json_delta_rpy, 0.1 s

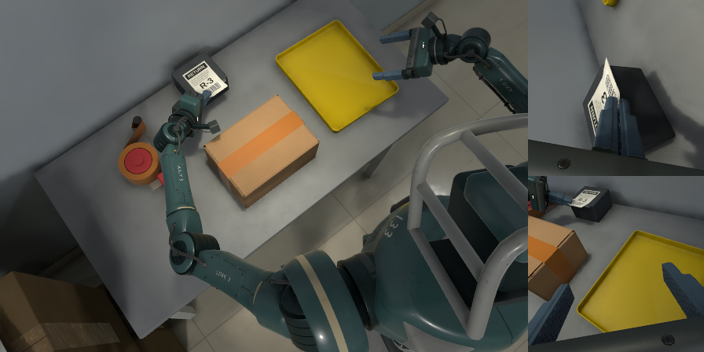R 530 -197 960, 50 68 -54, 81 -59 0, 96. L 669 230 831, 63 -61 -48, -34 34 -88, 0. Base. Camera 63 301 1906, 29 -11 -95, -38 -93 -1

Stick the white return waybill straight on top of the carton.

{"left": {"position": {"x": -1.2, "y": -0.4, "z": 12.3}, "grip": 0.04}}
